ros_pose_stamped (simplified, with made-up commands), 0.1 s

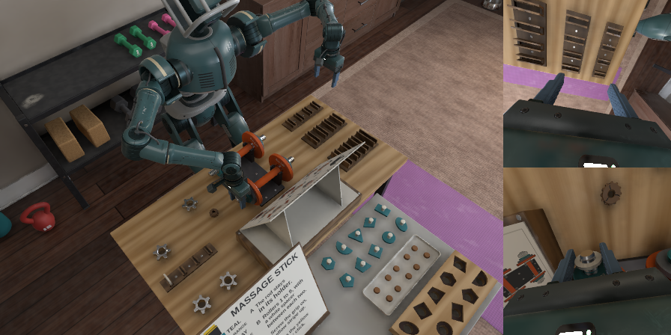R 496 -244 76, 8 -1 -100, -100 1 -8, 45. L 391 328 250, 0 0 -100, -100 0 0, 80. Base. Camera 1083 -670 1216, -46 39 -79, 67 74 -3
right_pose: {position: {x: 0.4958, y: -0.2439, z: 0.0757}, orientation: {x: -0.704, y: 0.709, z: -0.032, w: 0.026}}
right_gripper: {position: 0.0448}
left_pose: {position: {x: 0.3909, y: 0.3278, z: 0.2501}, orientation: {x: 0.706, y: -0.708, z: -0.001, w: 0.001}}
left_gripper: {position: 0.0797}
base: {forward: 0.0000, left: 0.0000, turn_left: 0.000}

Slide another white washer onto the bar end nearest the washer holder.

right_pose: {position: {x: 0.4958, y: -0.2262, z: 0.0757}, orientation: {x: -0.704, y: 0.709, z: -0.032, w: 0.025}}
right_gripper: {position: 0.0352}
left_pose: {position: {x: 0.3911, y: 0.3281, z: 0.2499}, orientation: {x: 0.706, y: -0.708, z: -0.001, w: 0.001}}
base: {forward: 0.0000, left: 0.0001, turn_left: 0.000}
